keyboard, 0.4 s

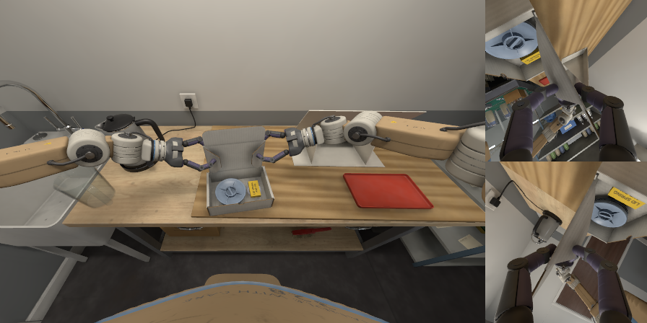R 59 396 406, -89 44 10, 13 47 -88, 24, tips 0 -23 146, 0 18 146. L -105 397 383, 83 45 34, -11 -46 88, 25, tips 0 21 145, 0 -20 145. Base. Head 0 48. Camera 594, 0 75 67, 100 0 0

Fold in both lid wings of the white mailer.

R> a9 f4 w6 i1 x24 thumb 0 3 -1 index 0 -8 -2 L> d8 f4 w7 i1 x17 thumb 0 -3 0 index 0 5 -1
